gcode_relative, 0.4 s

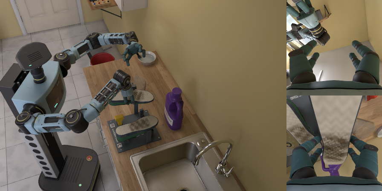R 537 70 1176, 11 30 -95, -25 93 27, 64, tips 19 -38 131, 19 42 131, -19 45 131, -19 -42 131. L 539 190 1368, 26 -96 14, 82 29 49, 85, tips 19 51 130, 19 -50 131, -19 -50 131, -19 50 131. Base. Camera 773 -930 2325, -11 66 -74, 99 17 1

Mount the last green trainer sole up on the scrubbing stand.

T1 G91 G1 X-6.4 Y2.1 Z-39.4 A-8.7 B-5.2 C10.0 S48.9
T2 G91 G1 X-0.1 Y0.0 Z0.6 A0.0 B0.0 C0.0 S84.7
